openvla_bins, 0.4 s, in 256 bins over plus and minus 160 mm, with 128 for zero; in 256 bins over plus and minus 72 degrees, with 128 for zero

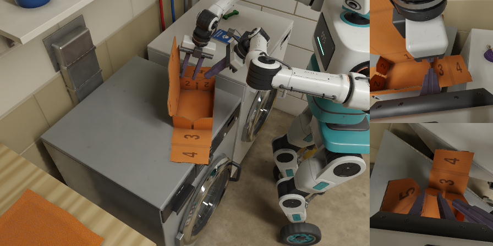R 15 -200 1335, -25 65 72, 96 23 13, 38. L 95 -198 1325, -68 43 60, 10 -75 65, 0. Base. Camera 962, -1 -66 -75

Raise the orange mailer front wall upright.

135 128 127 128 132 125 82 128 128 128 128 128 128 0 128 128 128
